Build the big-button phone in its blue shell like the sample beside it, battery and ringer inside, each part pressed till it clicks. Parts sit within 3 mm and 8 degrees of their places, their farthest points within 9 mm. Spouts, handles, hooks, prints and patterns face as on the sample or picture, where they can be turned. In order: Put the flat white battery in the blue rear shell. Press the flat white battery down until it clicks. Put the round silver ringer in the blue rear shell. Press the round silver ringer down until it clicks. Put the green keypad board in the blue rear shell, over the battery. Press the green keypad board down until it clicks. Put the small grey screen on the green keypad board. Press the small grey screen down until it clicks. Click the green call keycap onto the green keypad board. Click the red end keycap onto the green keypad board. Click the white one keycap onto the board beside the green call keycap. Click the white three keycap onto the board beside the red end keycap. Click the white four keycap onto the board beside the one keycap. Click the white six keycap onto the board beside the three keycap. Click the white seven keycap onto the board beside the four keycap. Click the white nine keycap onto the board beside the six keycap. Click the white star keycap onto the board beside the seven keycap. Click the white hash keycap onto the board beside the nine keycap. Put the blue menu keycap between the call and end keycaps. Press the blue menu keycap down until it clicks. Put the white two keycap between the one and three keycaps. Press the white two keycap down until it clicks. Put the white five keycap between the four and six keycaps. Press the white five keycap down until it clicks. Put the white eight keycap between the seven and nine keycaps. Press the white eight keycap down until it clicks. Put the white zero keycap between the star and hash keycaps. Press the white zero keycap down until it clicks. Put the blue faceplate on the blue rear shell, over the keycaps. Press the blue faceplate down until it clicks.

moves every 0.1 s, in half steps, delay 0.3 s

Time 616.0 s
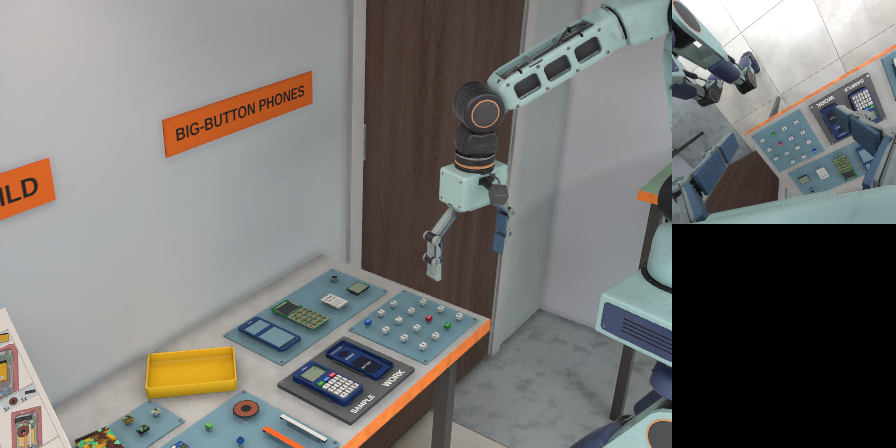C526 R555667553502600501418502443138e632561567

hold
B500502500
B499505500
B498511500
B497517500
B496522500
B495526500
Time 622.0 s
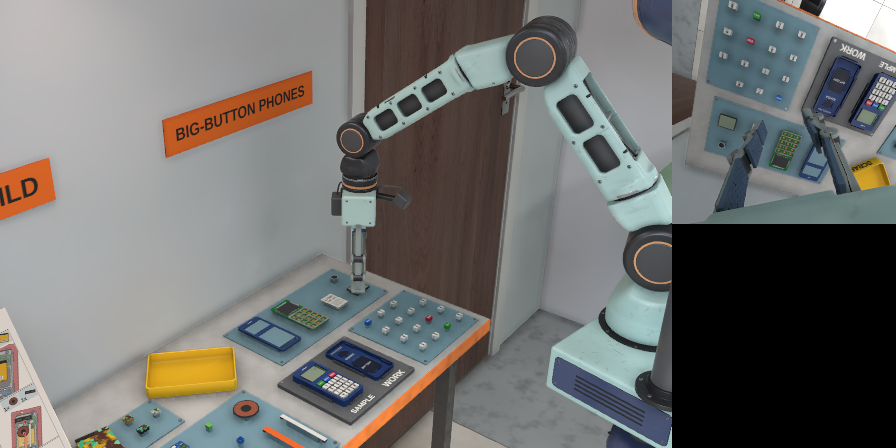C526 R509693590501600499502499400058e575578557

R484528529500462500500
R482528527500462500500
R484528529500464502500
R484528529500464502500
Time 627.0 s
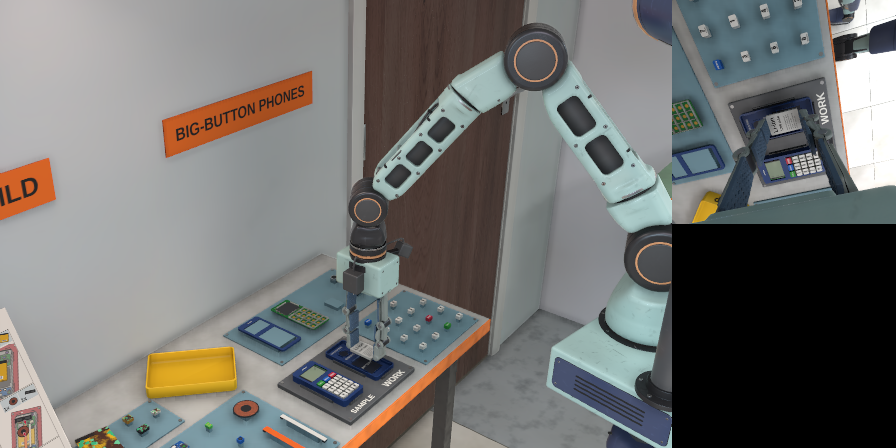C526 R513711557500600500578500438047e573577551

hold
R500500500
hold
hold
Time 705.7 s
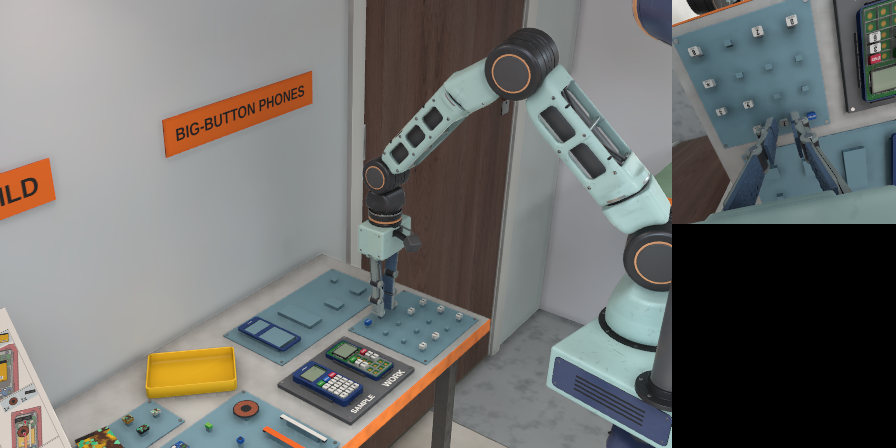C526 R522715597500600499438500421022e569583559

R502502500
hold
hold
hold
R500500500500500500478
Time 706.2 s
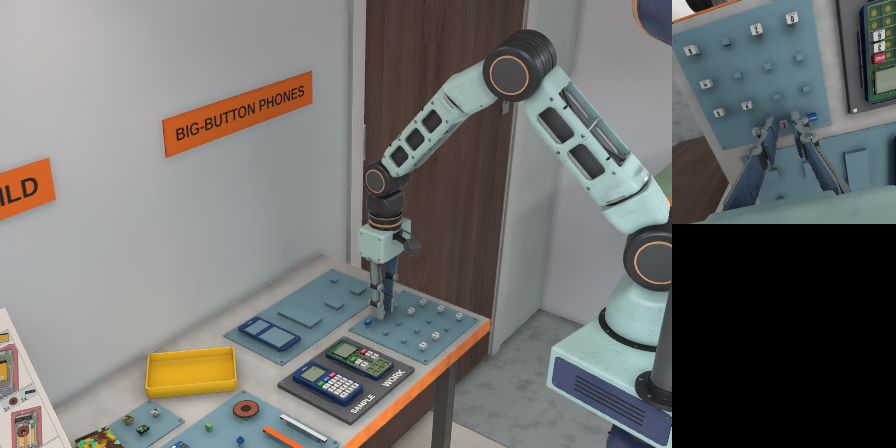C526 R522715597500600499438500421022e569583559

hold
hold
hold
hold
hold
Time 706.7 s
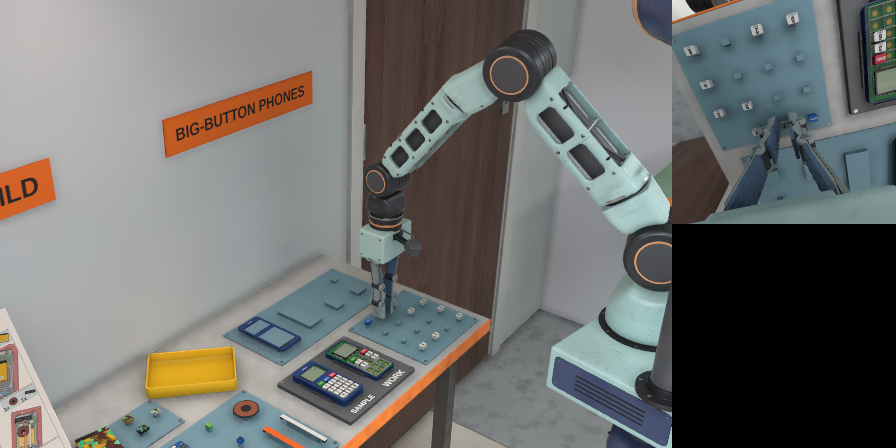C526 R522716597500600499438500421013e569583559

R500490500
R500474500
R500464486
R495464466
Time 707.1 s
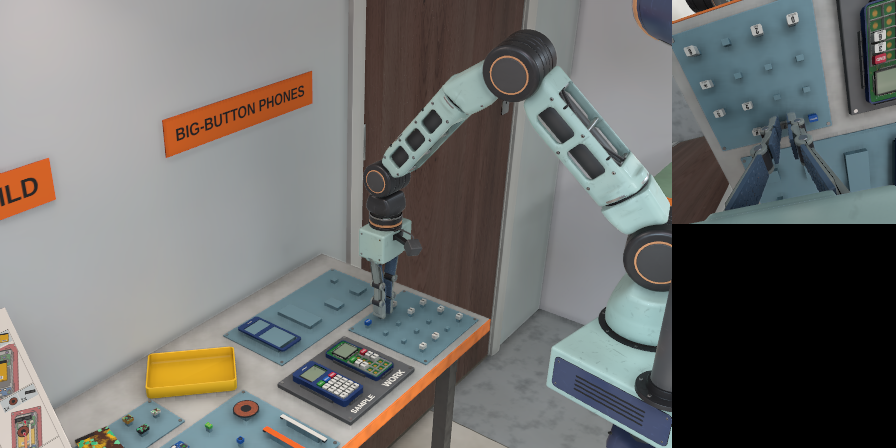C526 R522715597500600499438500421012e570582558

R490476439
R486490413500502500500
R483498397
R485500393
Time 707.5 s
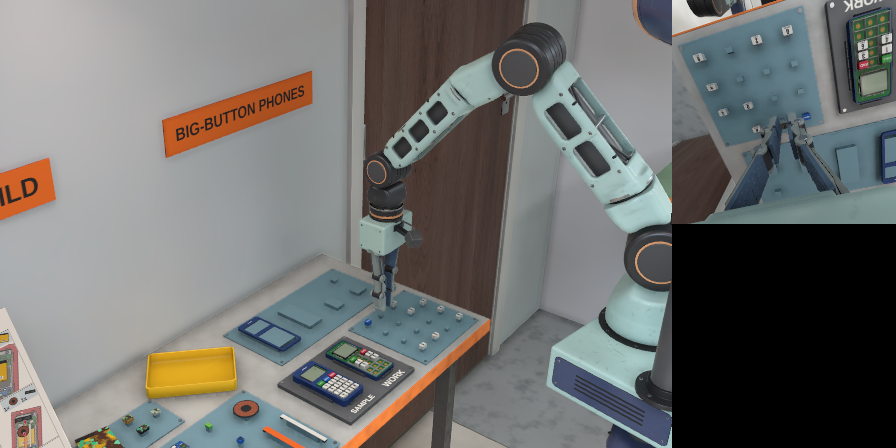C526 R522709594500600500438500421012e572579555

R485500395
R485500397498502500500
R485504407
R488508427
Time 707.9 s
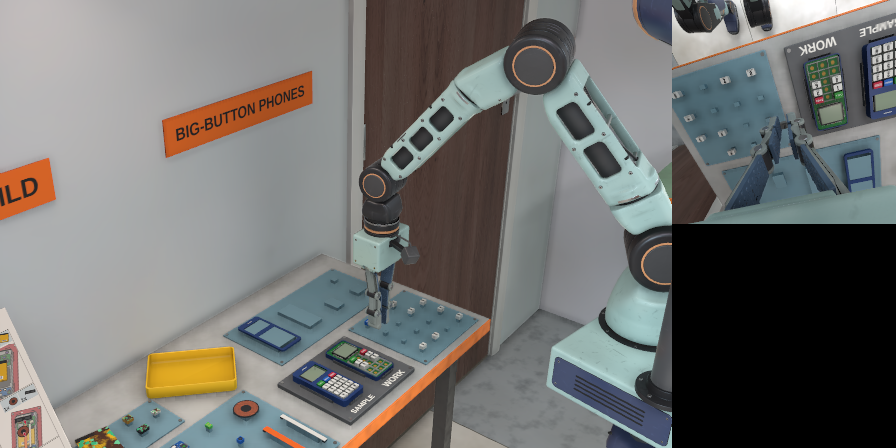C526 R518708570500600500437500422012e574575542

R492512449
R495514468
R497512484500502500500
R499510496
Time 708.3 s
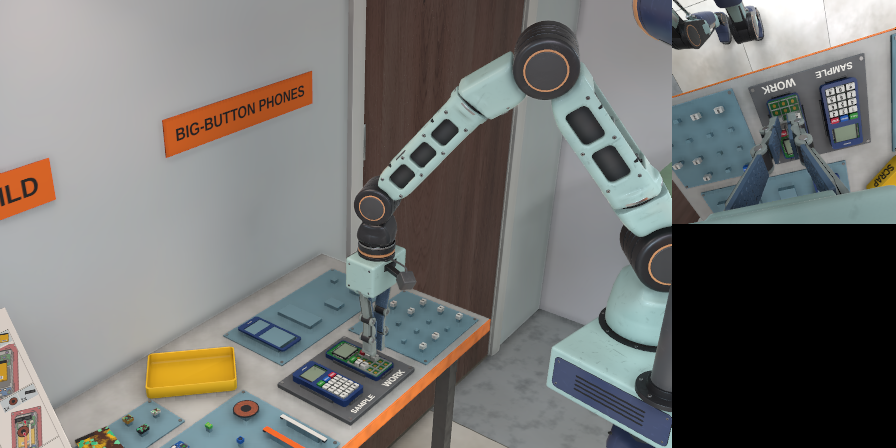C526 R515709552500600500437500423012e573575535

hold
hold
hold
R500504500500498500500
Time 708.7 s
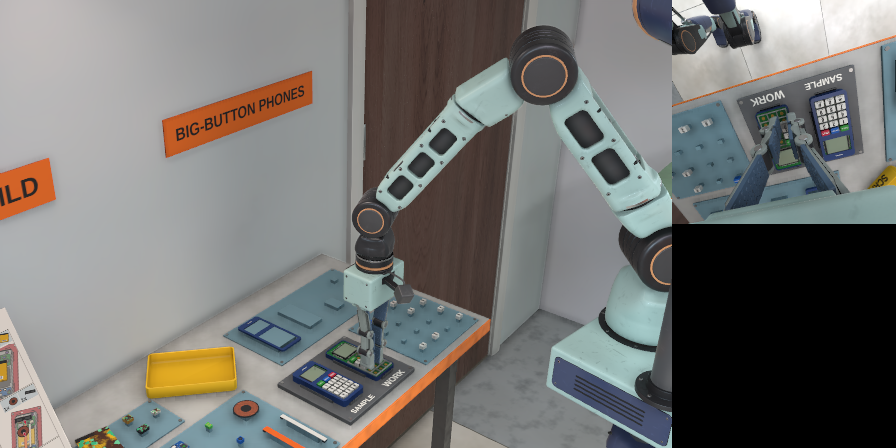C526 R515711549500600500436500423012e571576534

R502510500
R502512500
R500510500e491506493
R500514500
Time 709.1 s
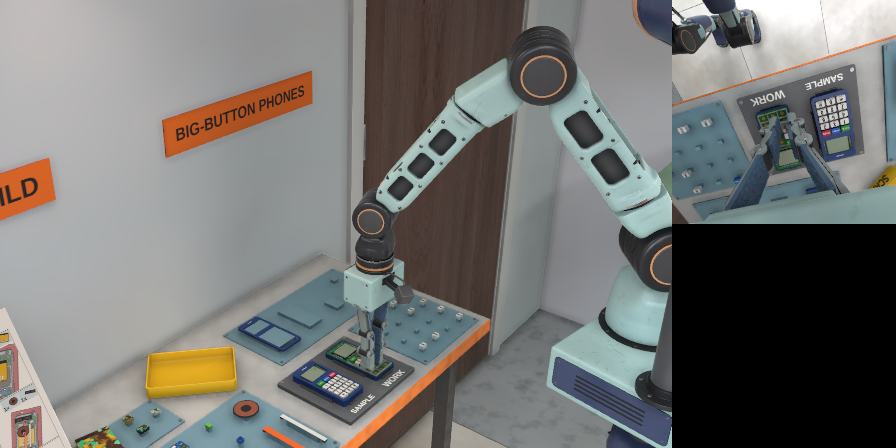C526 R515712549500600500437500423012e571576534

R500518498
R502522500
R502532498
R502534498
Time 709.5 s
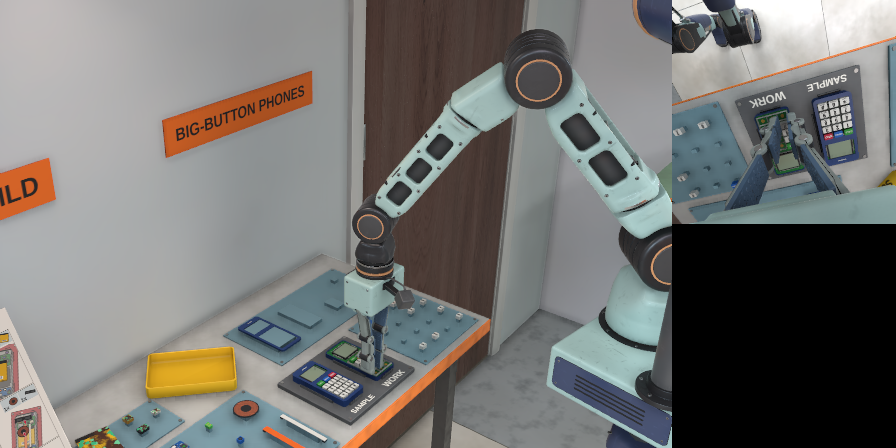C526 R515714549500600500437500423012e569577533

hold
R500518500
R500502500
R500500500
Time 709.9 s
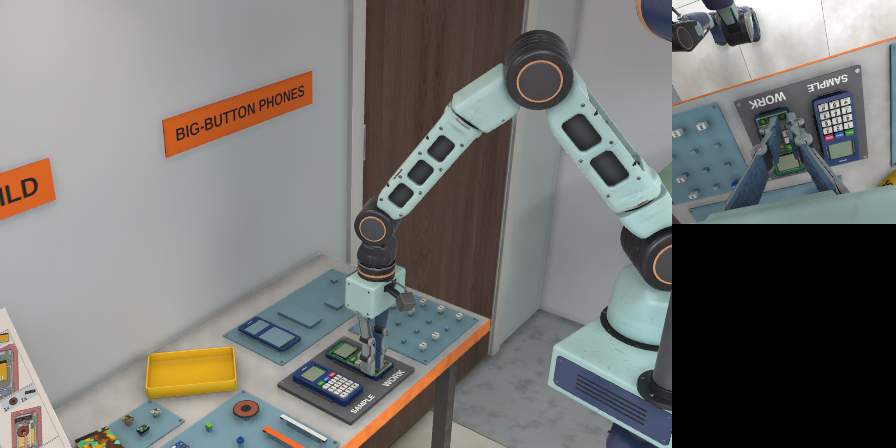C526 R515714549499600500437499423012e569577533

hold
hold
R500500500500498498510
hold
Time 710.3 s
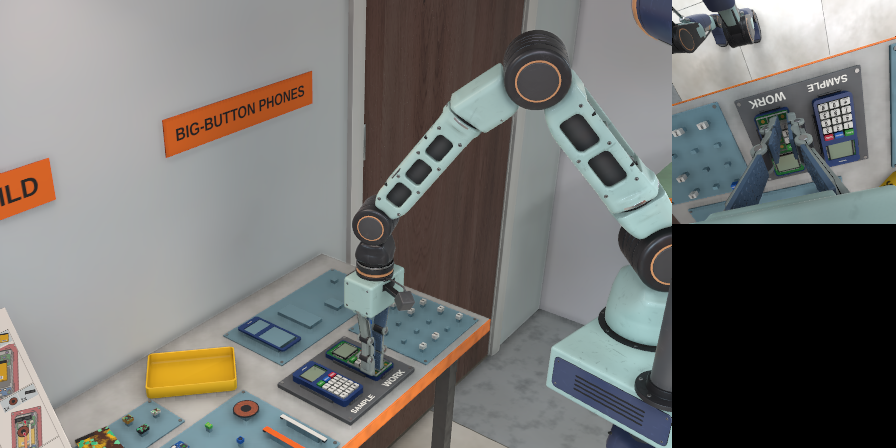C526 R515714549500600500437500423012e570577533

R500500500500500500500
hold
R500494500
R500480502
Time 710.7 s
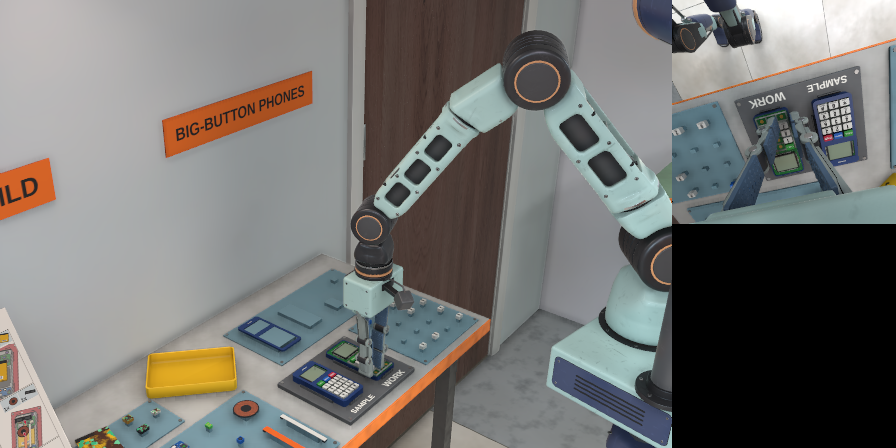C526 R515714549500600500437500422022e569577533

R504470512
R513470528
R522480551
R532492572
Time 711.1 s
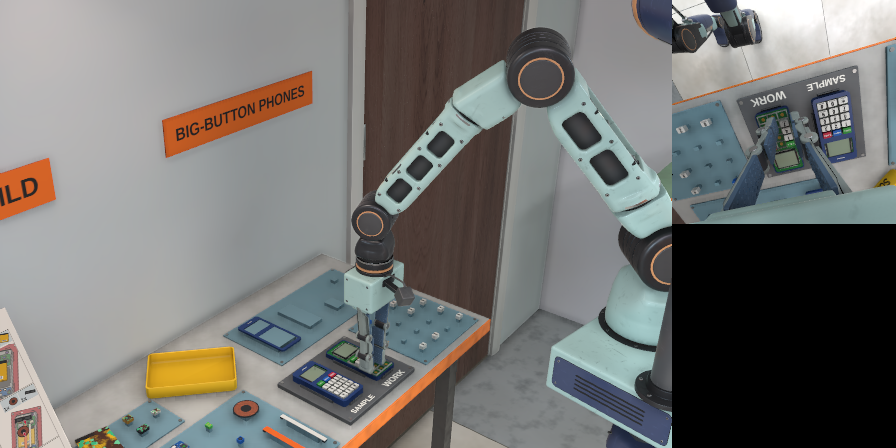C526 R515711549500600500437500422022e571576533

R538498587
R539500589
R539500589
R538500587
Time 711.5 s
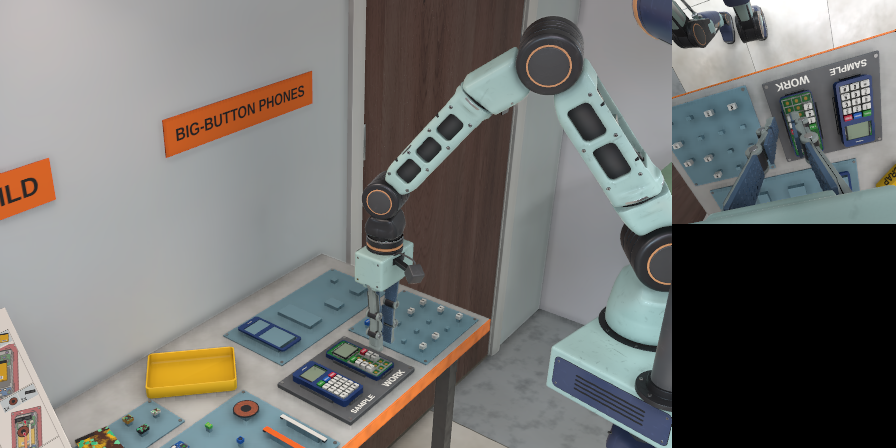C526 R522708564500600499437500422022e576573540

R538500587
R539500589
R535506579
R528514562
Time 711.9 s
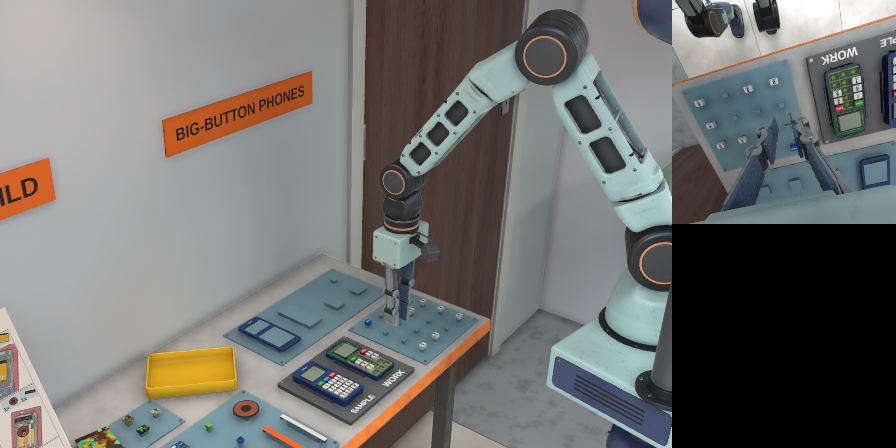C526 R530708584500600499437499422022e578573550

R519522542
R510526525
R506524513
R503522504
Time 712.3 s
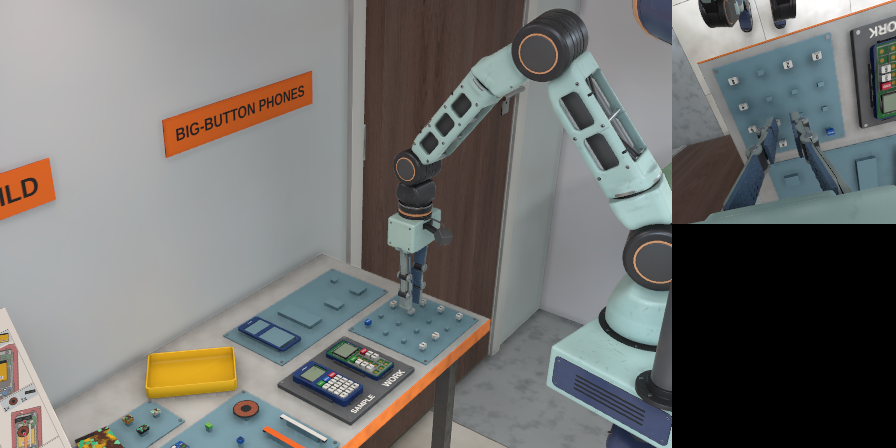C526 R537710598500600499437499422022e579575558

R500516500
R500510500
R500504500
hold
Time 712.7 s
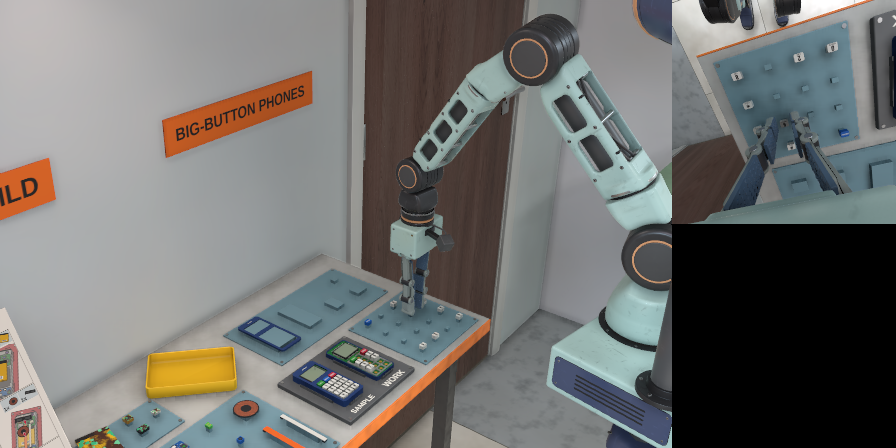C526 R537715599500600500437500422022e577577560

hold
R500500500500500500478
hold
hold
hold
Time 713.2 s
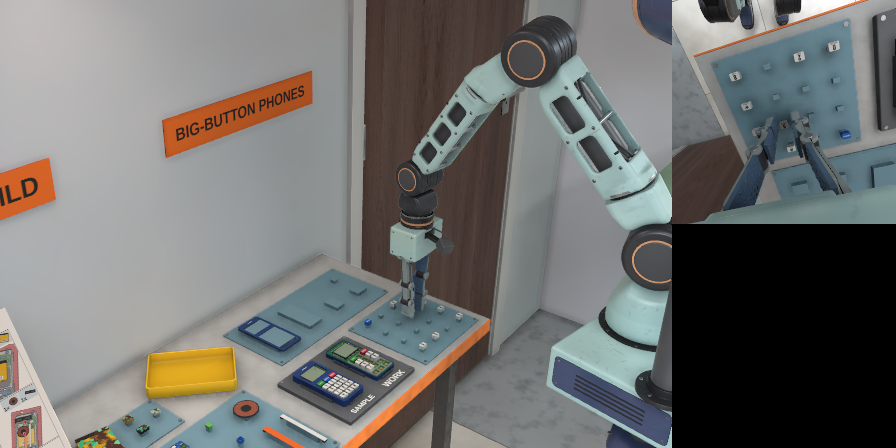C526 R537715599500600500437500422022e576577560

hold
hold
R500490500
R500472498
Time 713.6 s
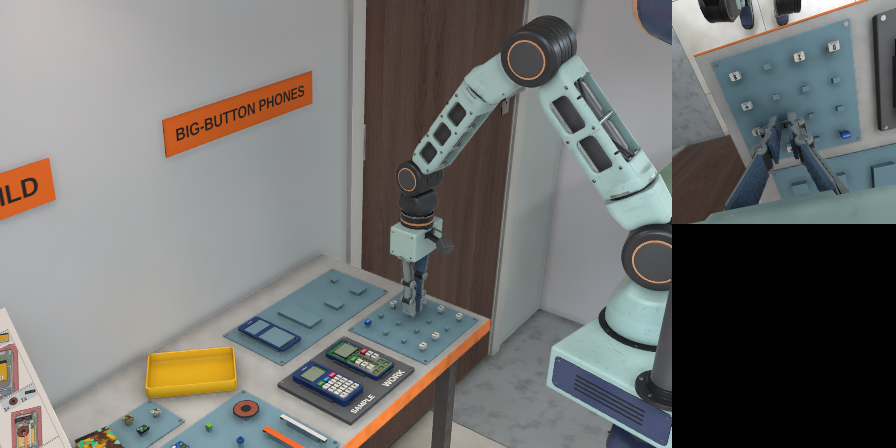C526 R537715599500600500437500422012e576577560

R496464486
R487466470
R477478445
R469490422
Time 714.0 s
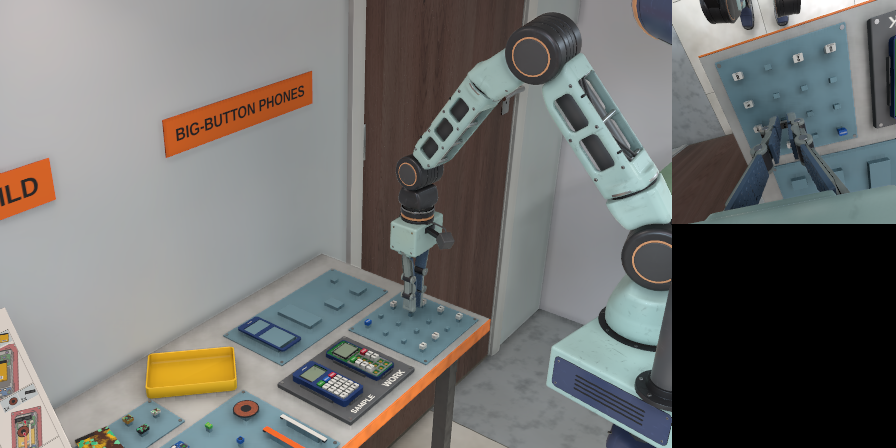C526 R537711598500600500437500422012e579575558

R465498408e490496449
R462500403
R460500403
R460500405
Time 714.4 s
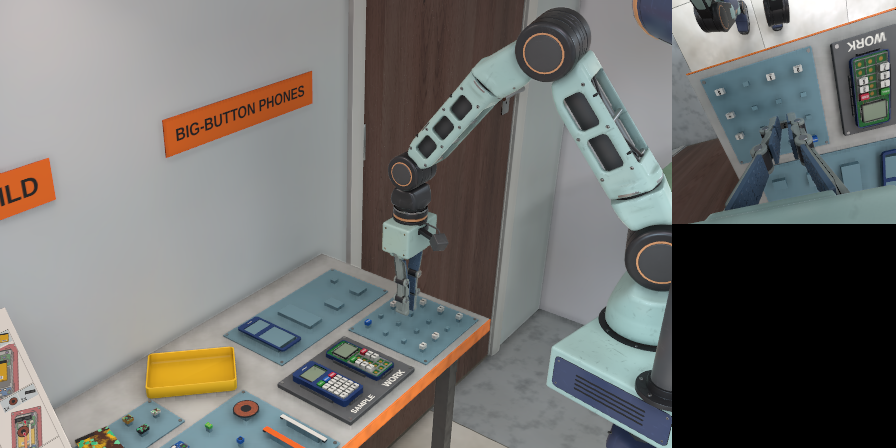C526 R531708583500600500437500422012e579573549

R466504414
R473508433
R482512454
R490514473
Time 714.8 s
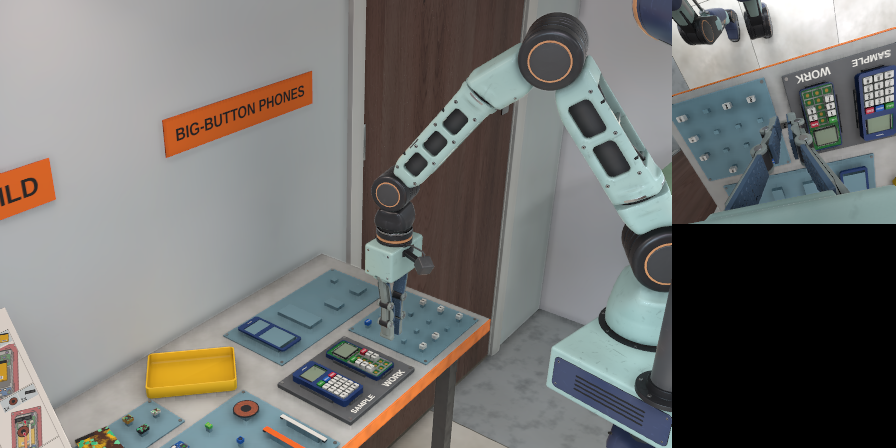C526 R523708562501600500437501422012e576573539

R496512486
R499508496
R500504498
hold
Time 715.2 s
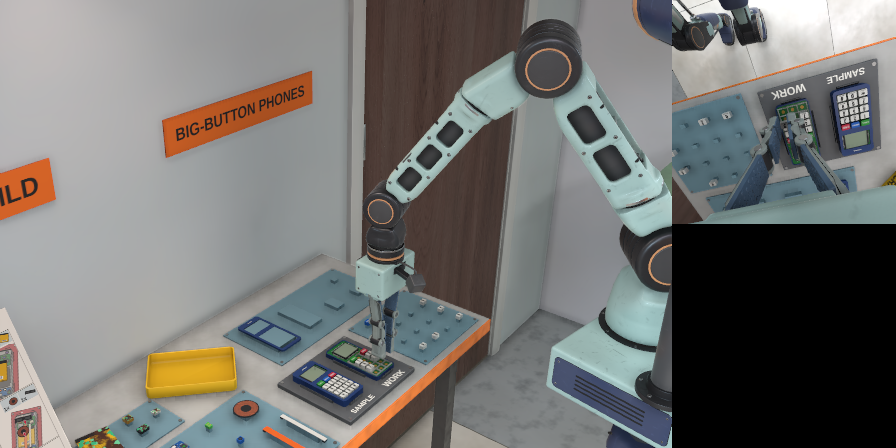C526 R520711555500600500437500422012e574574536

hold
hold
R500504502
R502510502500498500500
R502512502
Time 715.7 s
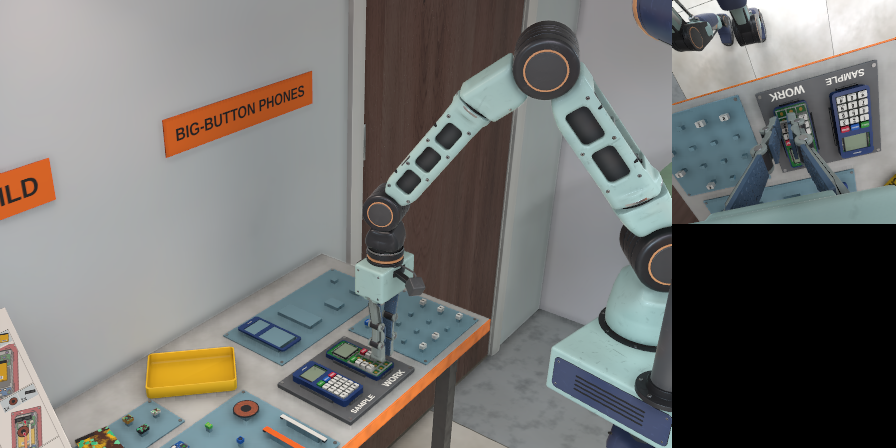C526 R520711555500600500437500422012e573574536

R500512502
R500514500
R500518498
R502522498
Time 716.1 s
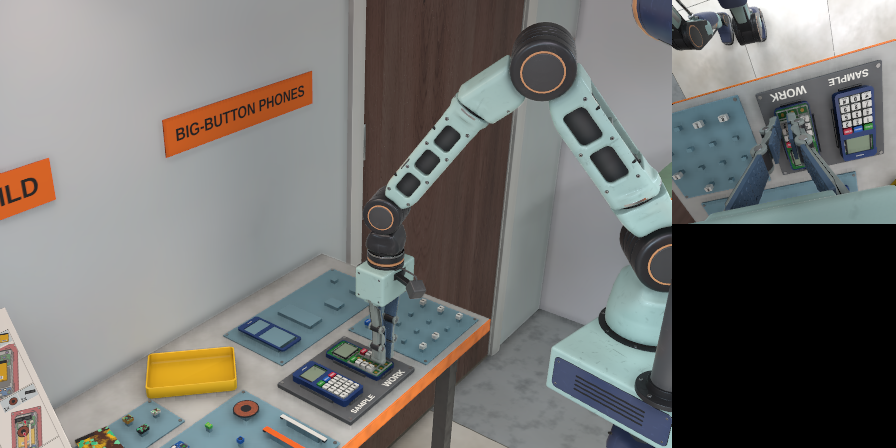C526 R520713556500600500438500422012e572575537

R502530498
R502532498
hold
R502518500
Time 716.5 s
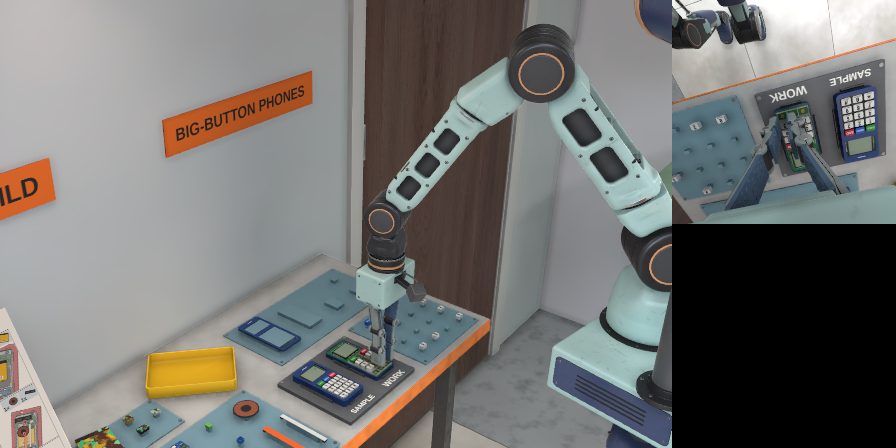C526 R520714555499600500438500422012e571576537

R502504500
R500500500
hold
hold
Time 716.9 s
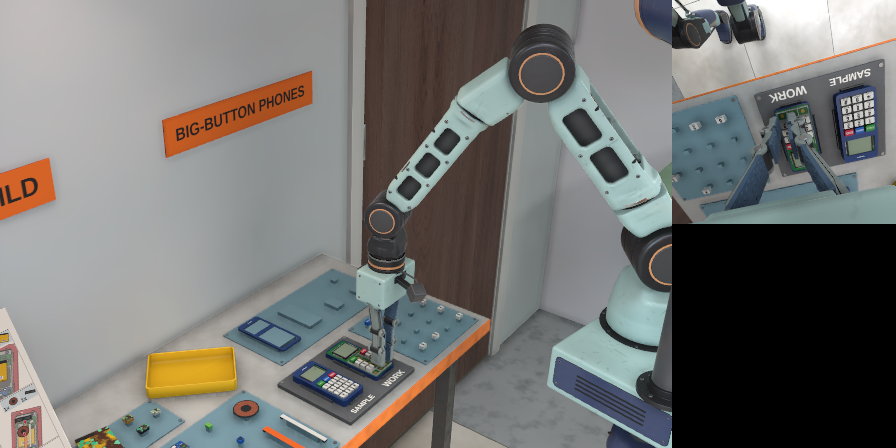C526 R520714555500600500438500422012e572576537

R500500500500500500510
hold
hold
hold
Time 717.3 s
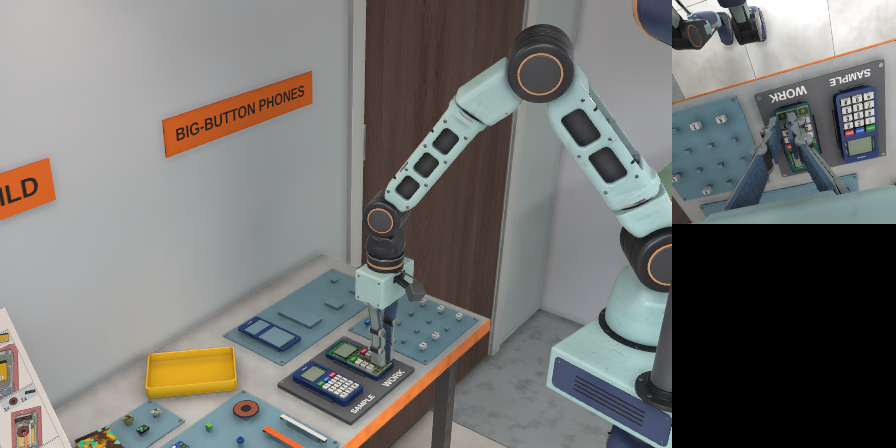C526 R520714555500600500438500422013e572576537

R500498500
R500486500
R503474504
R513470518
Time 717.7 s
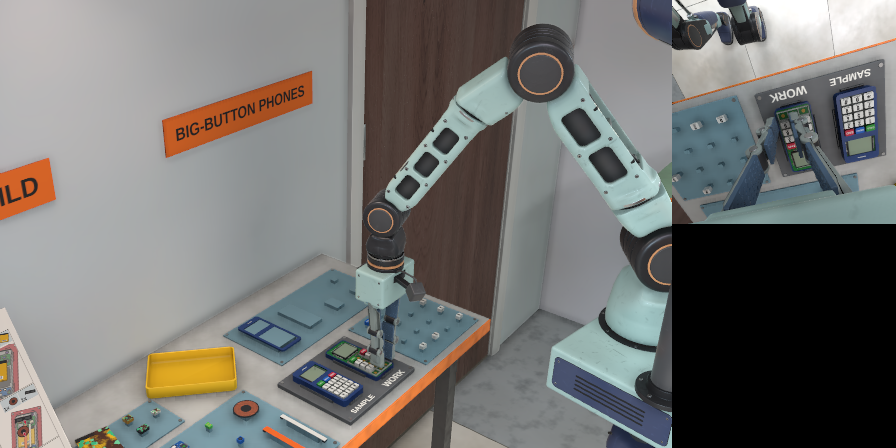C526 R520714555500600500438500422022e572576537

R526474536
R542486558
R552496573
R556500580
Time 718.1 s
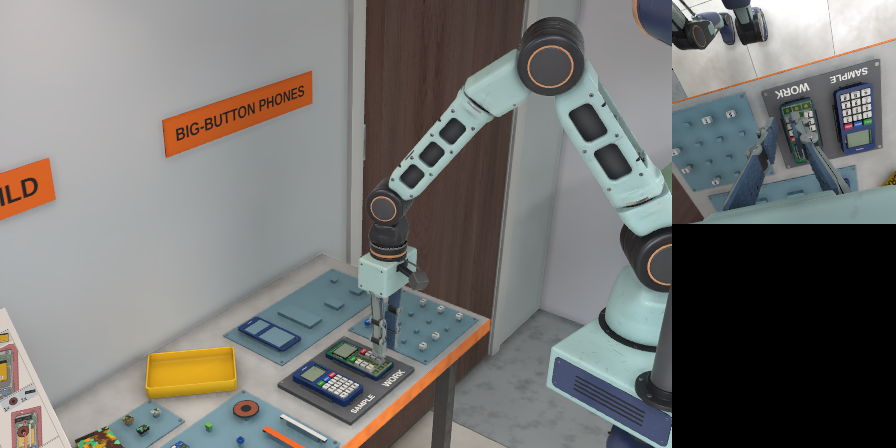C526 R523708559500600500438500422022e577572538

R556500582
R558500582
R557502580
R557500580
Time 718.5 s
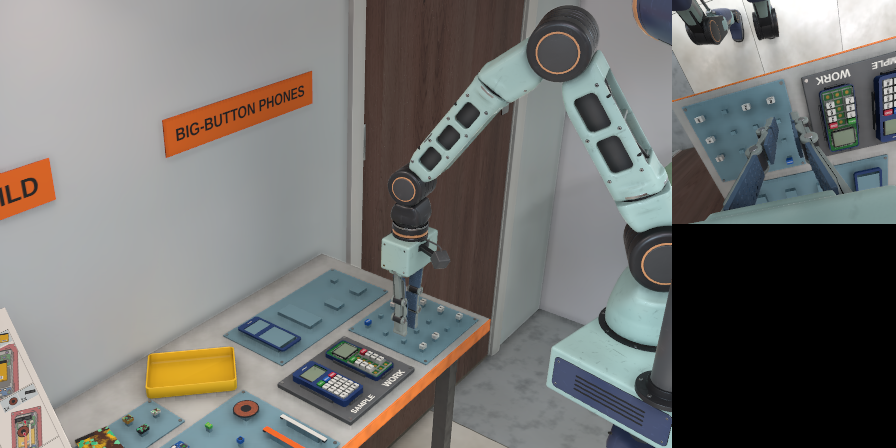C526 R534707576500600499438499422022e582570546

R555502576
R547508565
R534518549e496510525
R521524531e487512518
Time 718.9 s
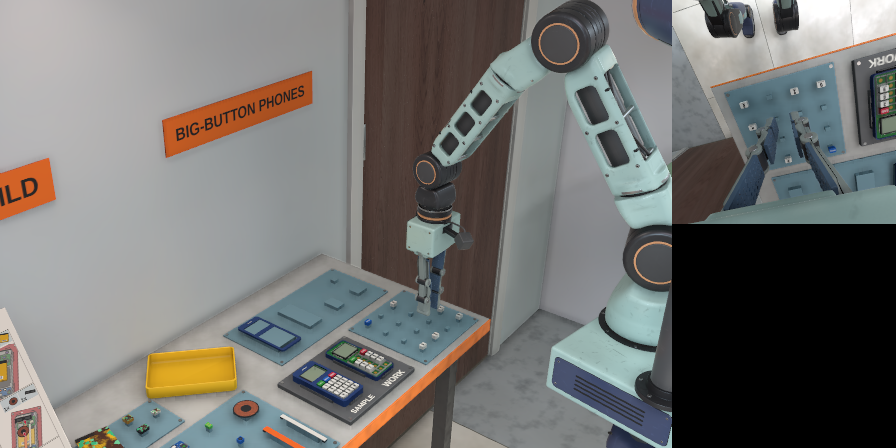C526 R547708593500600499438499422022e586570555

R511528518
R505524507
R502518502
R500510500
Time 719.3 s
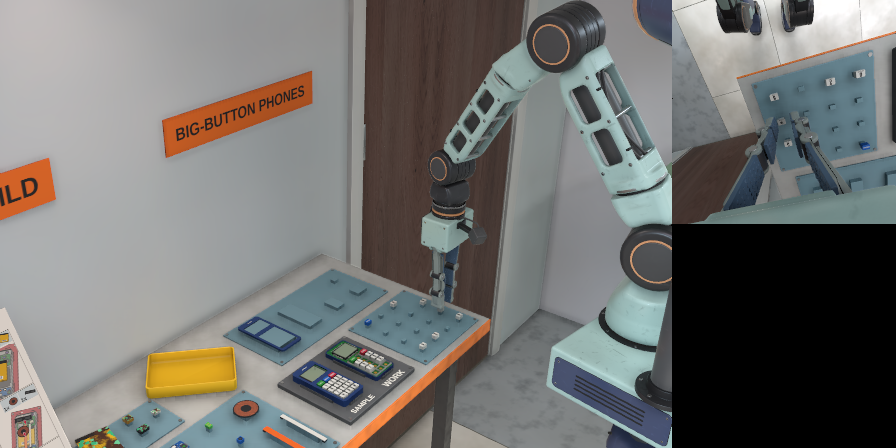C526 R552712601500600499438499422022e585572560

R498506498
hold
R500502500
hold
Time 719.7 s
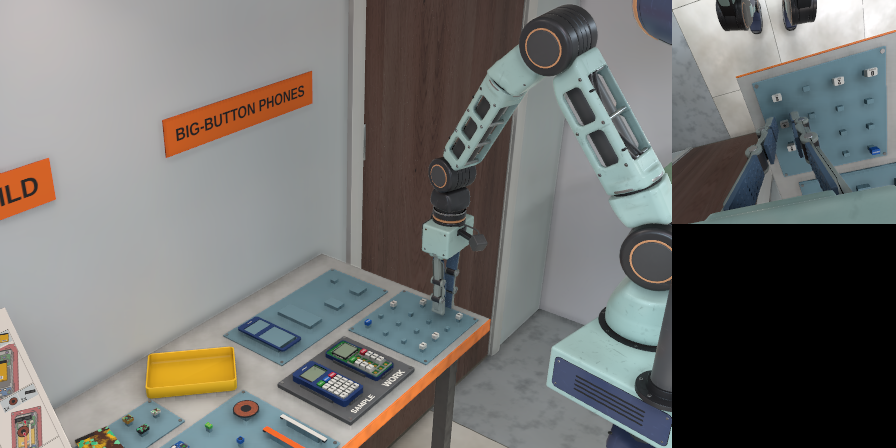C526 R553715601500600500438500422022e583574561

hold
R500500500500500500478
hold
hold
hold
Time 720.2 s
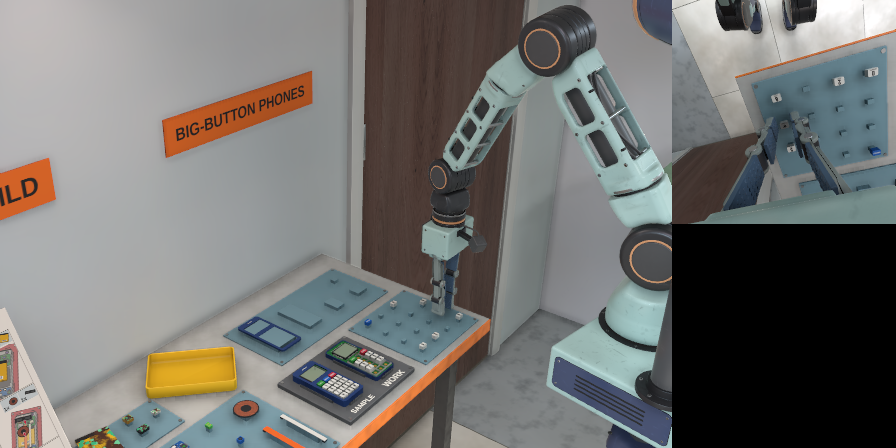C526 R553715601500600500438500422022e583574561

hold
hold
R500496500
R500482498
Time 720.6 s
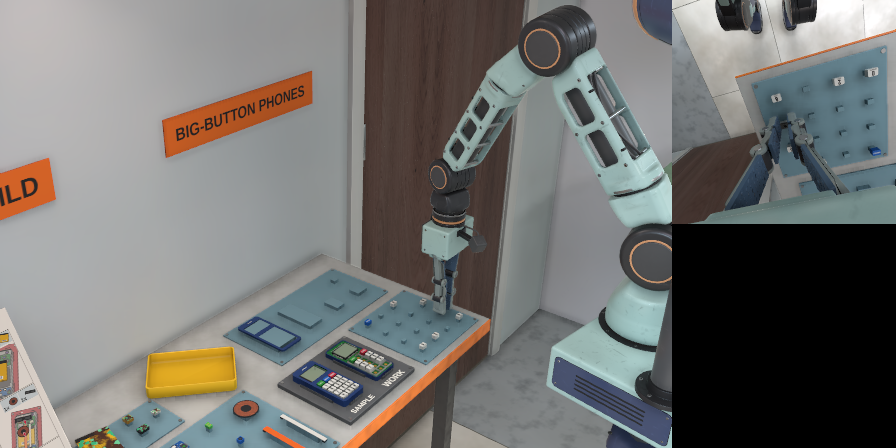C526 R553715601500600500438500422012e583574561

R497466494
R489464482
R478470465
R463484445
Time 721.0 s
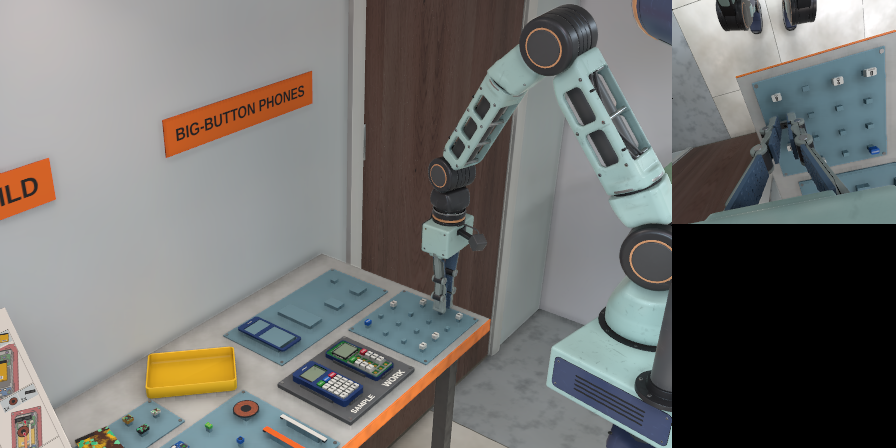C526 R552713601500600500438500422012e585572559

R454496428
R448500419
R448500417
R449500421
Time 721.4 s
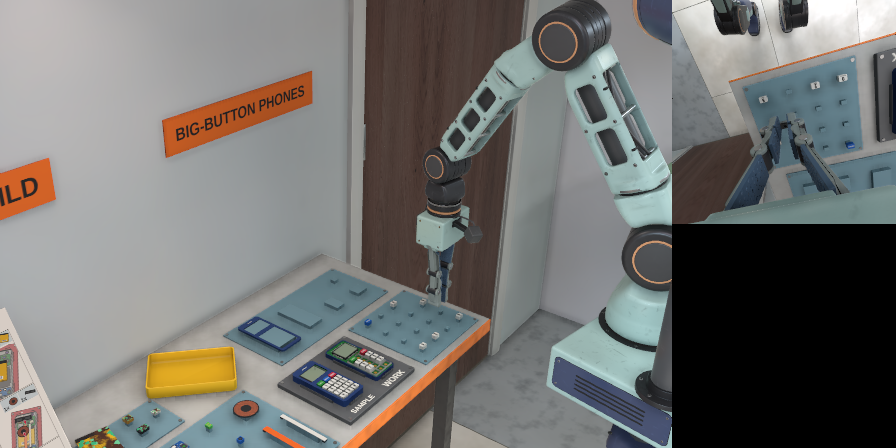C526 R547708592500600500438500422012e585570552

R449502421
R448500419
R446500420
R446500420
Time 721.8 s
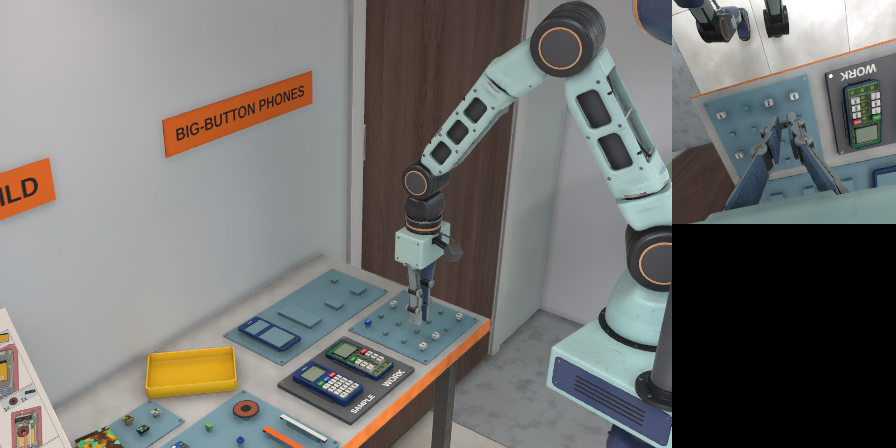C526 R535708574501600500438500422012e582570544

R449502423
R459506436
R470510452
R481512469
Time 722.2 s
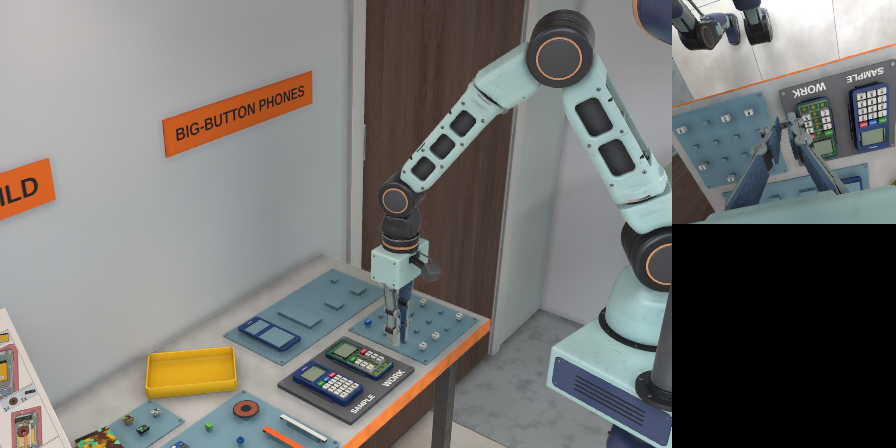C526 R524708557501600500438500422012e577572536

R489514484
R495512495
R498506500
hold
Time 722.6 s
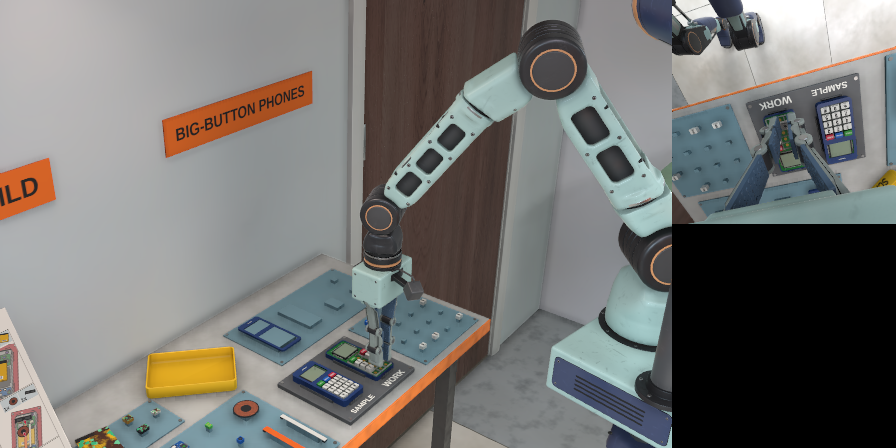C526 R518710548501600500438500422012e573574533

hold
R500504500
R500510498
R500512498
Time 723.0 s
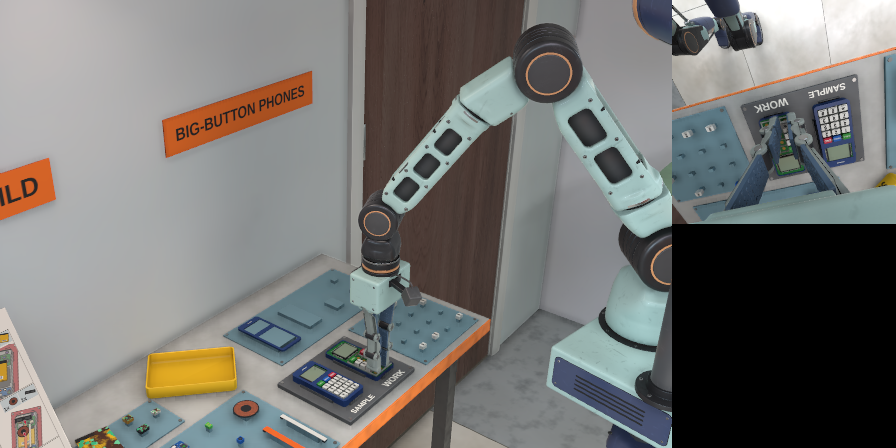C526 R518711547500600500438500422012e573575533

R500512500
R502514500
R502518500
R502522500
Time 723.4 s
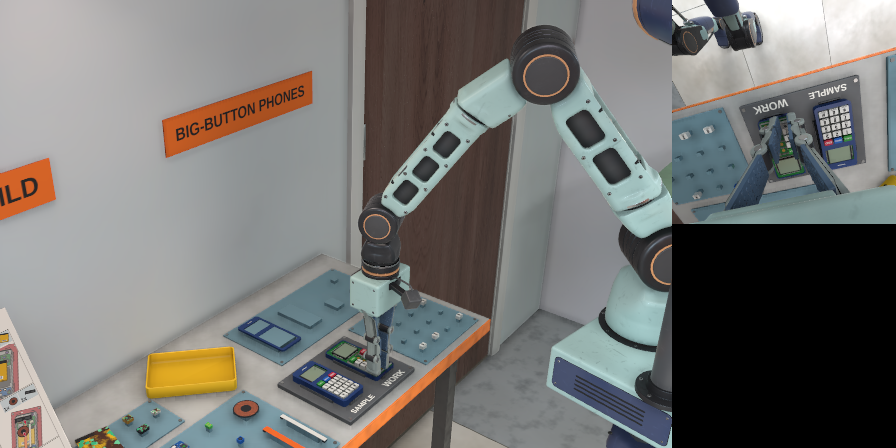C526 R517713547500600500438500422012e571576533

R502532498
R504534497
R504532497500498498500
R502518500
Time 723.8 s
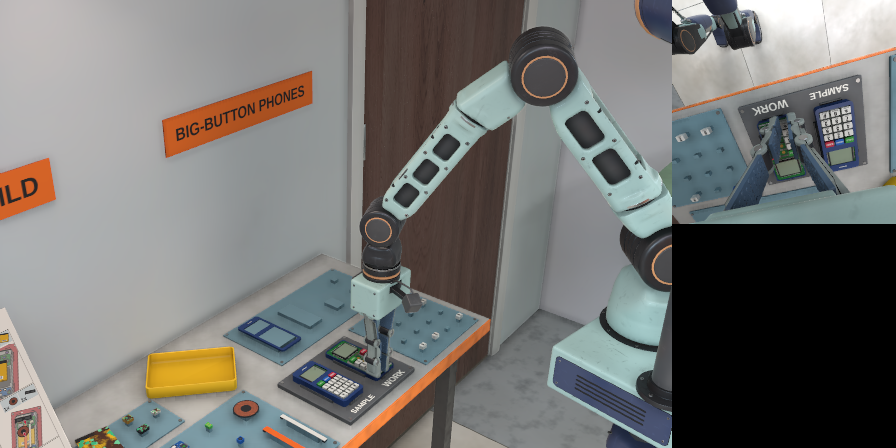C526 R518714547499600500438499422012e571576533

R500504500
R500500500
hold
hold
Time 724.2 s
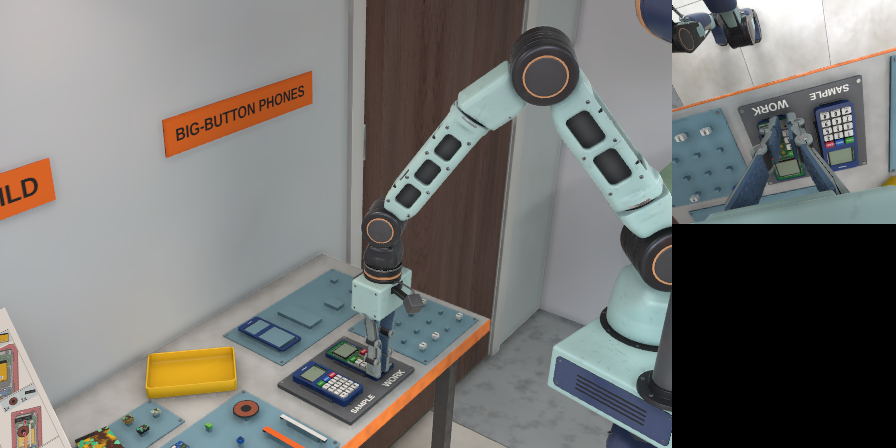C526 R518714547499600500438499421012e571576533

R500500500500500500510
hold
hold
R502502500
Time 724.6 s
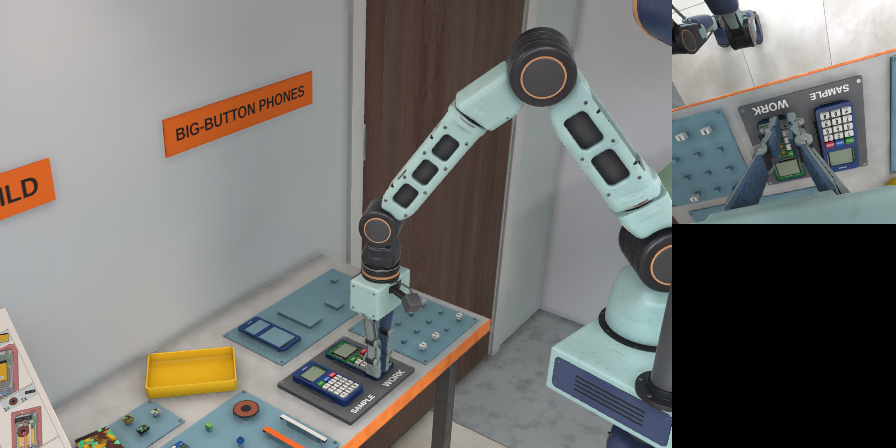C526 R518714547500600500438500421012e571576533

R502494500
R502480502
R502470514
R505472534
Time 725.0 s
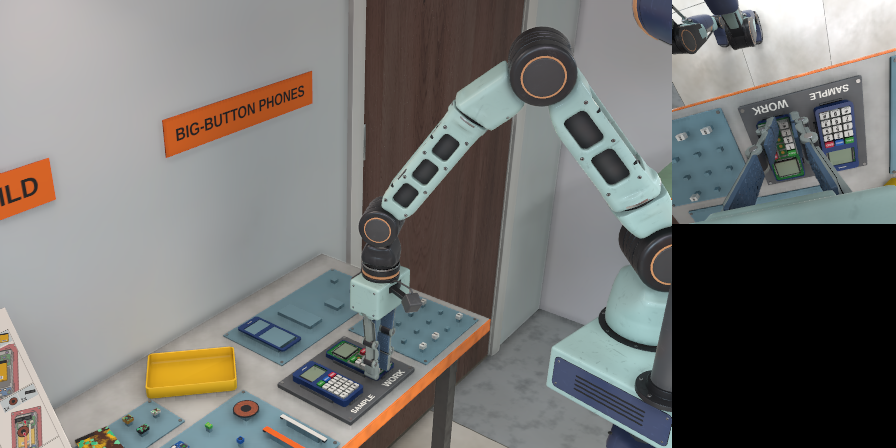C526 R518714547500600500438500421022e572576533

R510480559e511492520
R516492585e505498532
R518498598e501504542
R519500604
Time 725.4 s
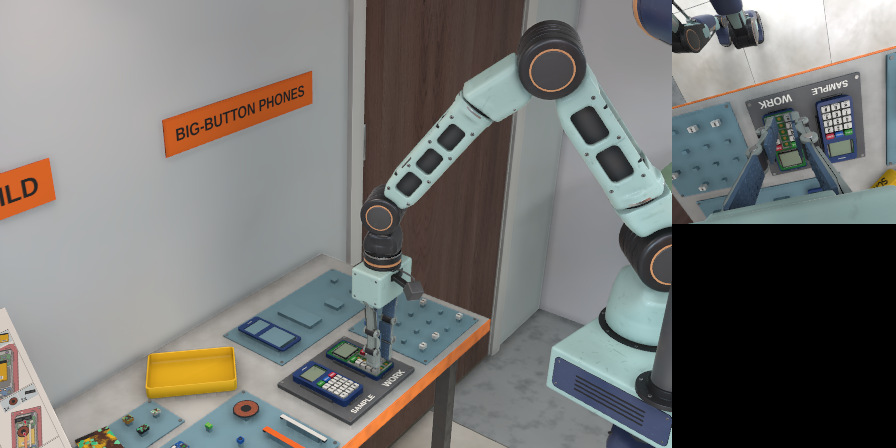C526 R519708552500600500438500421022e575573536

R521500604
R521502604
R519500606
R519500604
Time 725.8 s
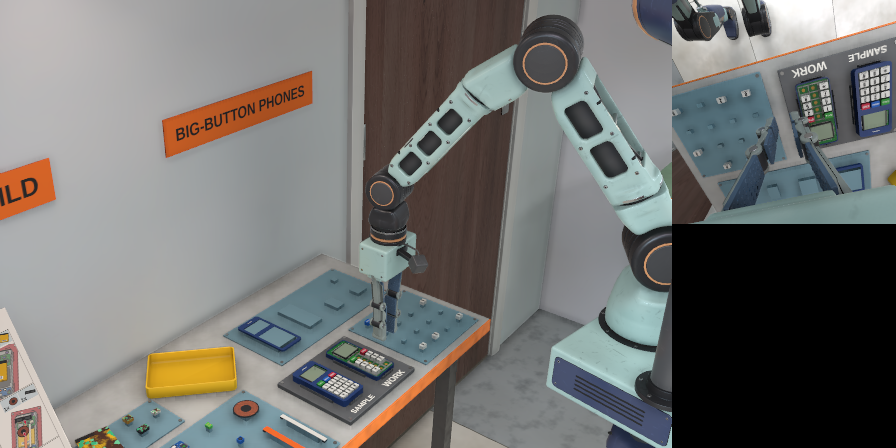C526 R523708573500600499438499421022e576574546

R519506592
R514514573
R510522549
R505526530
